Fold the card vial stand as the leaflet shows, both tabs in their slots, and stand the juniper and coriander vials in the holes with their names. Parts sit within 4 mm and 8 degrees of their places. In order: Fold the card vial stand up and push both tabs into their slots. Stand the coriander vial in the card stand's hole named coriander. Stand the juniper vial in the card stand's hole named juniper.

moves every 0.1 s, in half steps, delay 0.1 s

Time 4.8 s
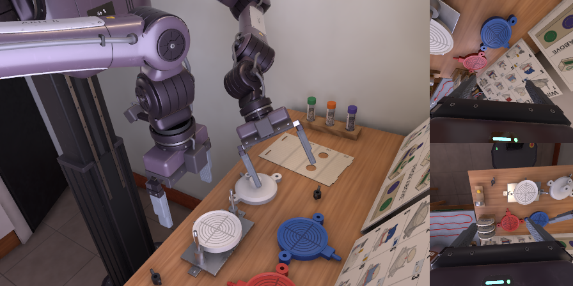C536 R475617371500600500554500584110e415528334 L525635404531574440594467508110e517578524

L551512536509508499500e530450509
L547508536509504499500e523456507
L540504533507502500500e517464508
L533502529506502501500e512472507
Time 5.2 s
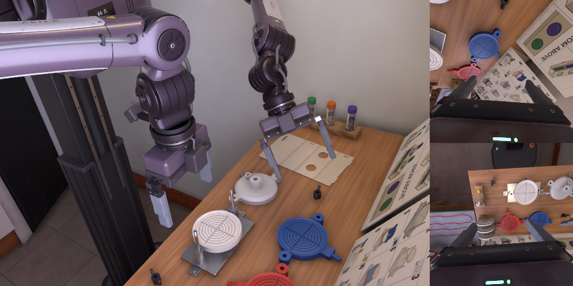C536 R475617371500600500554500584110e415528334 L536638412529577444594466502110e522568527

L526500522e508480505
L514500515503500501500e506488498
L504500507
hold
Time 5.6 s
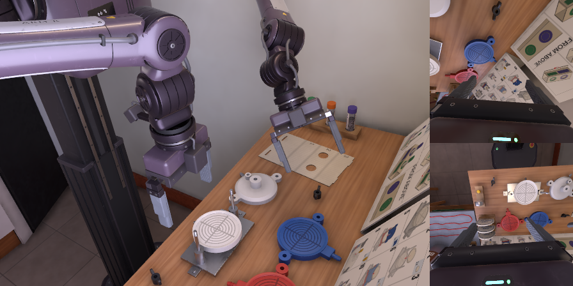C536 R475617372500600500554500584110e415528334 L540638415528579445594467501110e523564528

hold
L498498501
hold
hold
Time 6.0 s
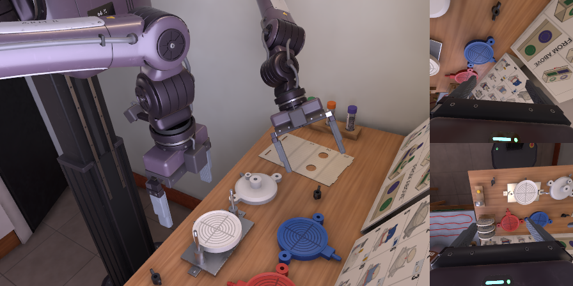C536 R475617371500600500554500584110e415528334 L540638415528579445594467501110e523564528

L497496502
hold
hold
hold
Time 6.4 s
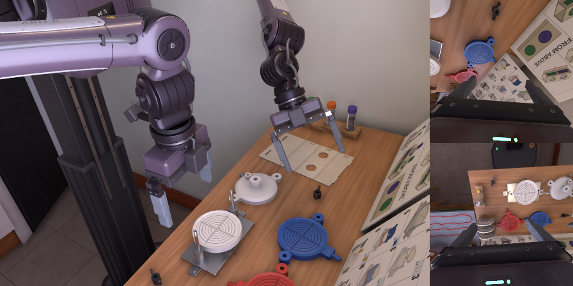C536 R475617371500600500554500584110e415528334 L540638415528579445594467501110e523564529

R498500501500498500500
R499500506499492498500
R502500511499482498500
R505500516498470497500
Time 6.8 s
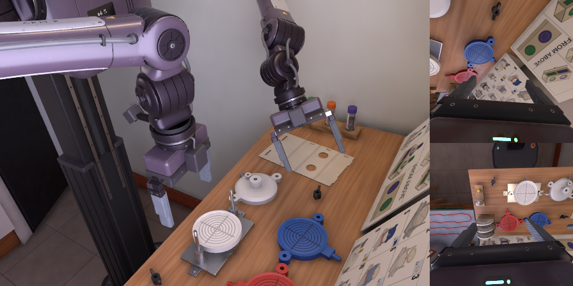C536 R475618372500600500548500588110e416528335 L540638415528579445594467501110e523564529

R506502520497458495500
R507502526496448493500
R511502531495438492500e520510506
R509502537495430492500e520512506
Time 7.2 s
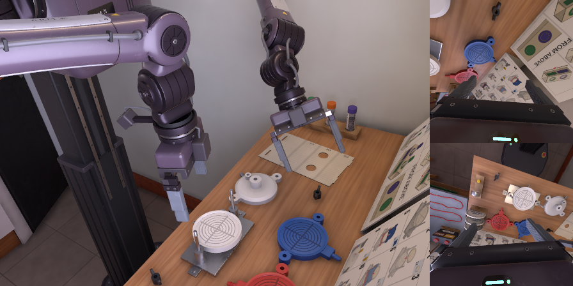C536 R477618378506600498510502599110e419529335 L540638415528579445594467501110e523564529

R510502541492426491500e523510507
R512500545491420489500e524510508
R511500547491418489500e520510506
R510498548489418490500e524512508
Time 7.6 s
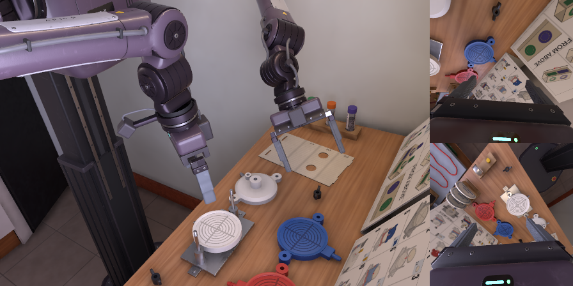C536 R480619387514599497452509587110e423531337 L540638415528579445594467501110e523564529

R510498548488420489500
R507498548488422489500
R505494544488428489500e519508507
R501494542488436489500e518514505
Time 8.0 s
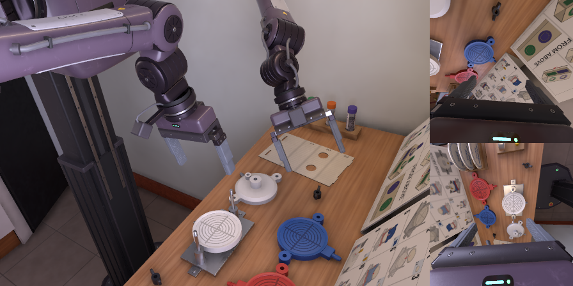C536 R482618398523597499413521544110e428532338 L540638415528579445594467501110e523564529

R500494538488444489500e518512505
R500496533490452492500
R502496525493464493500
R499496517494474494500
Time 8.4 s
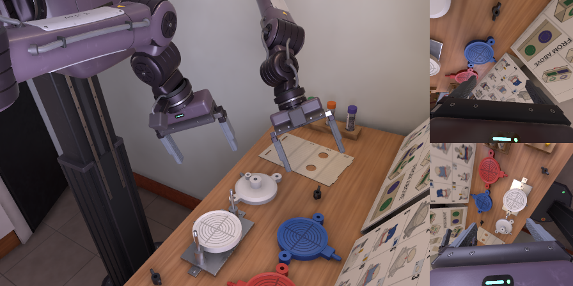C536 R483617405530595502405530508110e431534340 L540638415528579445594467501110e523564528

R497498509496486498500
R498498504
hold
hold
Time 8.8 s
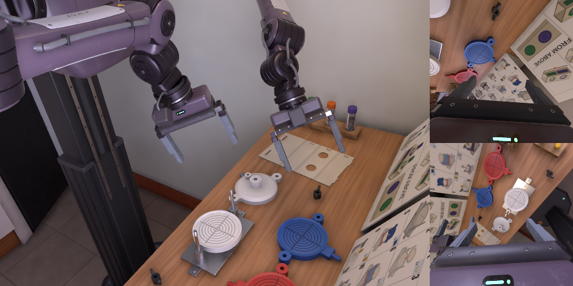C536 R483617406531595502405531501110e432533340 L540638415528579445594467501110e523564528

hold
hold
R496498500
hold
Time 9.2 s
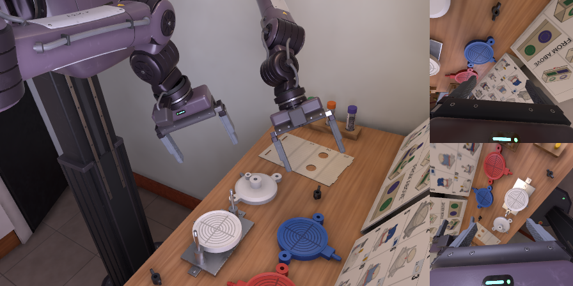C536 R483617406531595502405531502110e432533340 L540638415528579445594467501110e523564528

R496498500
hold
hold
R505504511497488495460 L503500508503502501460
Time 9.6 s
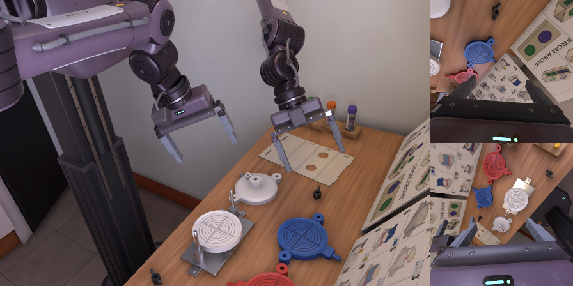C536 R483617406531595502405531502110e432533340 L540638415528579445594467501110e523564529

R511510524492476491460 L507502515506506501460
R517516537487466487460 L512504523507510500460
R523520547485458484500 L517506530509510499500
R526520552484454482500 L520506535510512501500
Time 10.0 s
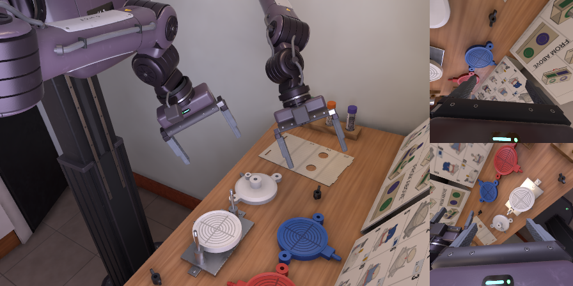C536 R487621413539592502411538475095e439536344 L543639420525582448594467493100e523562530

R526520552482454483460 L523506535513514501460
R525522550482452483460 L526508540514516500460
R525520550483452480460 L524508541514516500460
R523520551483452480460 L524508541514516500460
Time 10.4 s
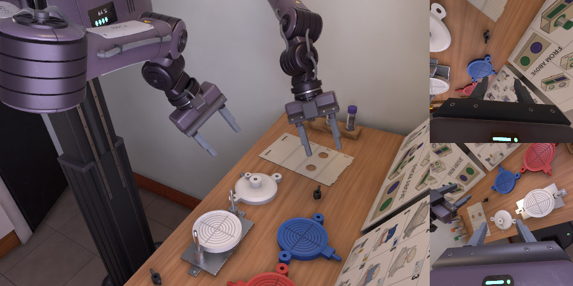C536 R494626425549587506432543440049e447540350 L549641429519587454593469479043e523559532

R523520551484452482471e524502523 L526508540514516500460
R523520551484454482500e527498523 L527508542514516500472
R523520551484452482500e526492526 L527508542514518500500
R523520551484452482500 L525508543513518501500
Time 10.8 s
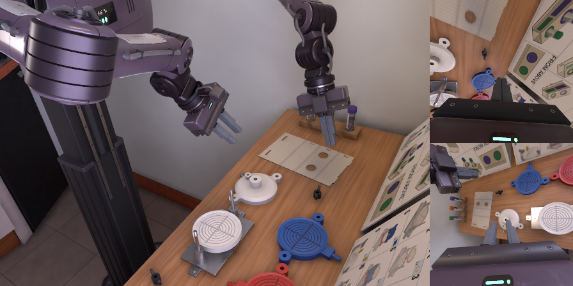C536 R500631436557581514465539415020e454540357 L556643438513591461589472464000e524557533

R525518553484452482500 L526506540513516501500
R523520554484452482500 L524506541514516500500
R522520553484452482500 L524506541514516500500
R521520551484452482500 L527508542513516499500
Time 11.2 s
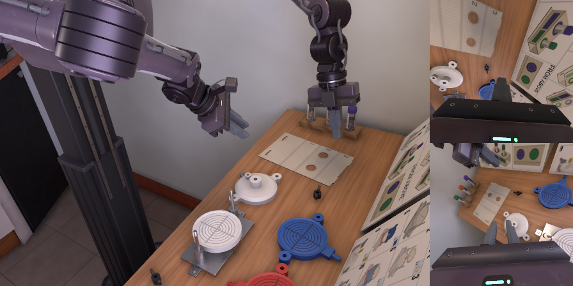C536 R506636448560576525503529404020e461538366 L562645448507595470584477450000e525555532

R520520554484452482500 L526508540513516499500
R520520554484452482500e523504543 L525506539514514500500
R522520553484452482500e513524527 L522504534513514501500
R520520549484454482500e506536517 L516504528510512501500
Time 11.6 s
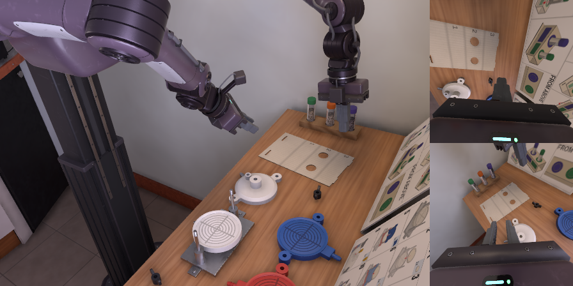C536 R511641460559572537541514410020e466540375 L568647456504598478577483439000e526554529

R515518545485458484500e504540517 L511502521509508499500
R511514536488466489500e500536512 L509500518506506498500
R506510525493476493500e498528504 L506500513504506500500
R503504512497488495500e498514501 L503500508
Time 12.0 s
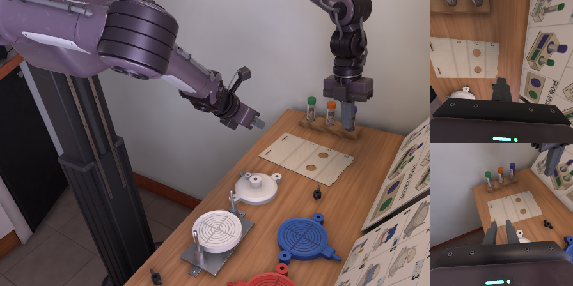C536 R515645469554571545563501423020e466547378 L571648460503598483573486434000e527553528

Re499508503 L498498501
hold
hold
hold
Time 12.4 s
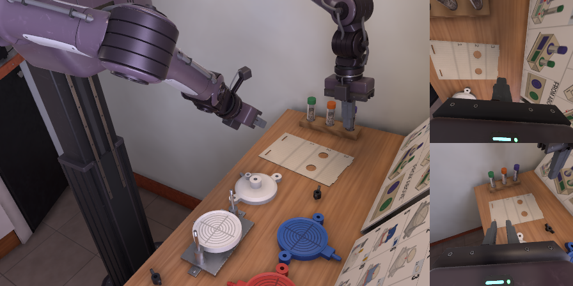C536 R515645469554570546564500424020e466547378 L571648461503599483573486433000e527553528

hold
hold
L494498499
hold
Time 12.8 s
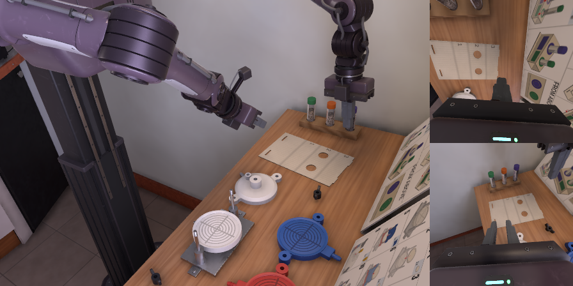C536 R515645469554570546564500424020e466547378 L571648460503599483573486433000e527553528

hold
hold
R503516505e496524500 L497512495503500498500
R509536511e492550505 L498532489505500497500
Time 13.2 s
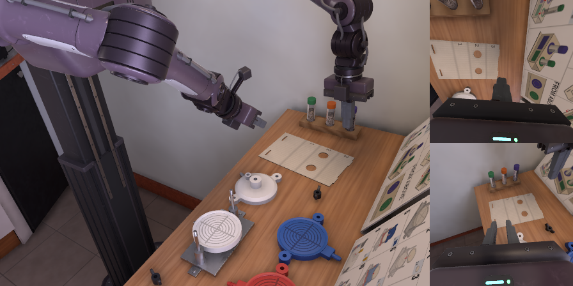C536 R515646470554570546564500424020e466550378 L571649460504599484573487433000e527553527

R517554515e485574514 L499550484507502496500e507518460
R522568519e479588523 L500560481507502493500
R524578523e471596533 L500570481508502495500
R525578524e465596542 L498574482509502496500
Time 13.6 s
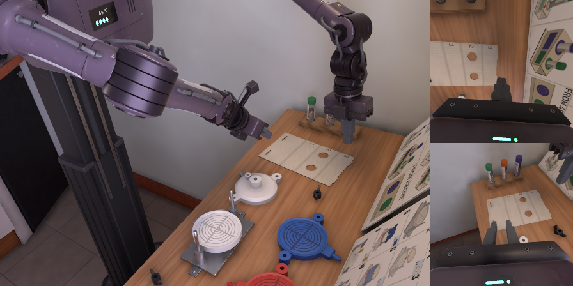C536 R521661474554570546565500424020e461568382 L571663456506599490572488432000e528559517

R521574522e465586549 L500568486509502499500
R517568520e468570554 L502558489506502501500
R513550513e478546547 L501542494504502502500
R508532509e485530536 L501528497504502502500
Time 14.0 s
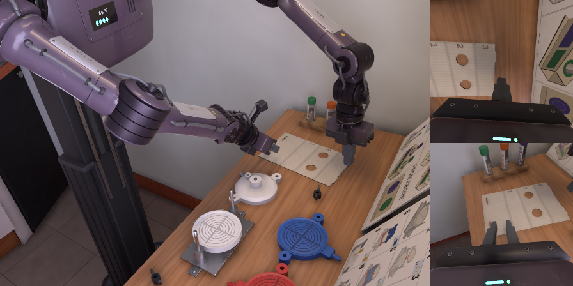C536 R525676478554571546565500424020e455583393 L572676454505600495571492430000e527566505

R505514504e489520519 L499512498
R498504501e492512510
R499500498e496504505 L496498500
hold
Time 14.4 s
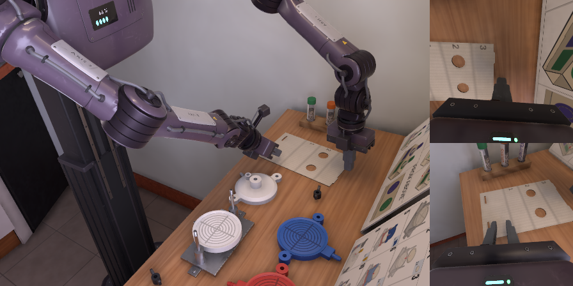C536 R526678479554570546564500424020e453586395 L573678454505600495571493429000e527567502

hold
hold
hold
L497498499
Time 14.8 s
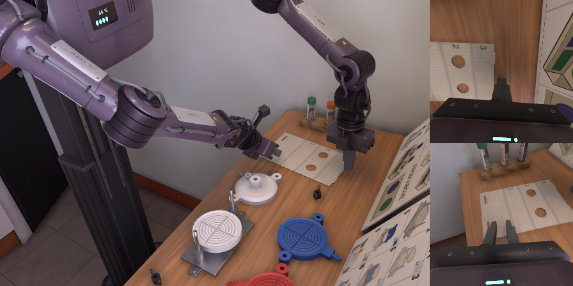C536 R526678479554570546565500424020e453586395 L573678454505600495571493429000e527567502

R497506499e501508502 L497504499e500510493
R497516499e501518502 L496514500e500520493
R497518499e501520502 L496518500e498522494
R497508499e499512503 L497508499
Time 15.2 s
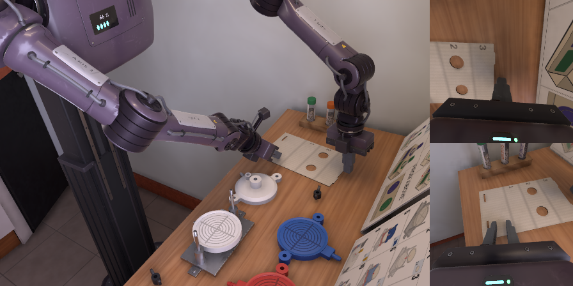C536 R526681479554570546565500424020e453589395 L573682454505600495571493429000e527570502

L497500499
hold
hold
hold
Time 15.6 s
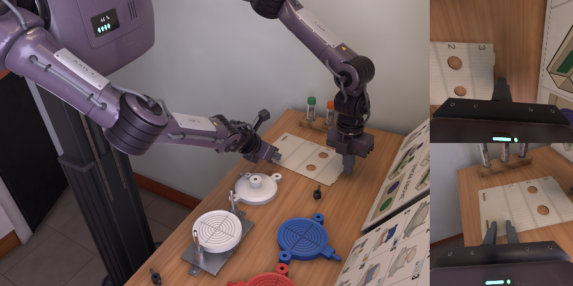C536 R526682479554570546565500424020e453589395 L573682454505600495571493429000e527570502

R501500502 L497498502
R504500502498500501500 L498502504
R502506503 L496510505499500498500
R500514500 L493516504
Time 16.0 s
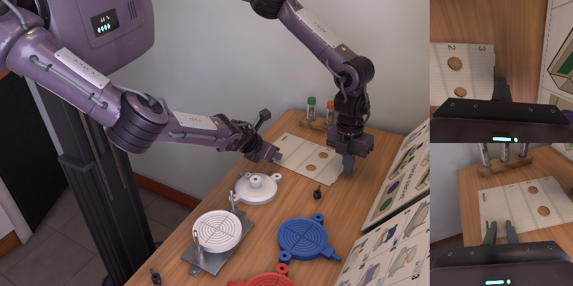C536 R527682480554571546564500424020e453589397 L573683454505600495571493429000e526571502

R497516499 L492512505
R496522498 L492504505
L488504508
R494522494 L488502510499500503500
